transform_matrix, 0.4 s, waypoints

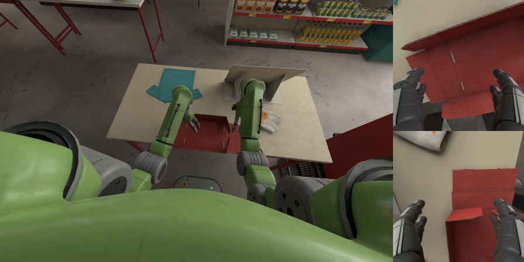R 511 -185 101, 0 0 -100, -100 -1 0, 126, tips 19 -72 147, 18 75 146, -18 74 146, -18 -74 146. L 450 110 91, -1 0 -100, -32 -95 0, 126, tips 18 73 146, 18 -74 147, -18 -74 147, -18 74 147. Base. Camera 94 7 781, 42 5 -91, 11 -99 0
right matrix: 0.007 -1.000 0.002 0.511 -1.000 -0.007 -0.001 -0.185 0.001 -0.002 -1.000 0.101; gripper: 0.126; thumb: 0.019 -0.072 0.147; index: 0.018 0.075 0.146; middle: -0.018 0.074 0.146; ring: -0.018 -0.074 0.146
left matrix: 0.948 -0.317 -0.005 0.450 -0.317 -0.949 -0.001 0.110 -0.004 0.003 -1.000 0.091; gripper: 0.126; thumb: 0.018 0.073 0.146; index: 0.018 -0.074 0.147; middle: -0.018 -0.074 0.147; ring: -0.018 0.074 0.147
base: 0.000 0.000 0.000

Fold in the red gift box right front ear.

right matrix: 0.007 -1.000 -0.002 0.464 -1.000 -0.007 0.000 -0.122 0.000 0.002 -1.000 0.103; thumb: 0.019 -0.074 0.146; index: 0.018 0.074 0.146; middle: -0.018 0.073 0.147
left matrix: 0.708 -0.706 -0.005 0.500 -0.706 -0.708 0.006 0.152 -0.008 -0.001 -1.000 0.095; thumb: 0.018 0.074 0.146; index: 0.018 -0.073 0.147; middle: -0.018 -0.073 0.147; ring: -0.018 0.073 0.147
